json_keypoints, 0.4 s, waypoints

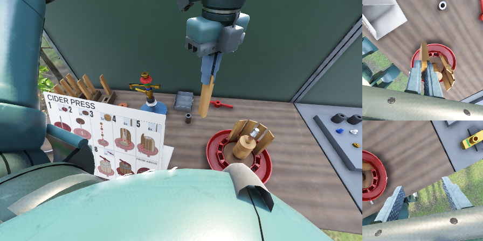R 338 -391 312, 27 0 -96, 0 -100 0, 66. L 392 73 354, 1 1 -100, 81 -58 0, 7. Base. Head 22 50. Camera 101 29 536, 59 24 -77, 37 -93 0
{"right": {"points": [306.2, -390.8, 427.4, 338.3, -347.8, 311.7, 338.1, -434.2, 311.7]}, "left": {"points": [390.3, 71.9, 473.8, 402.6, 65.1, 353.9, 380.7, 80.7, 353.7]}, "base": [0.0, 0.0, 0.000], "head": [0.379, 0.880]}

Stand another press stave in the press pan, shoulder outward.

{"right": {"points": [306.4, -391.4, 427.3, 338.4, -348.2, 311.6, 338.2, -434.6, 311.6]}, "left": {"points": [389.5, -48.2, 498.4, 395.4, -56.7, 378.4, 386.3, -38.7, 378.4]}, "base": [-0.2, -0.1, 0.000], "head": [0.378, 0.878]}
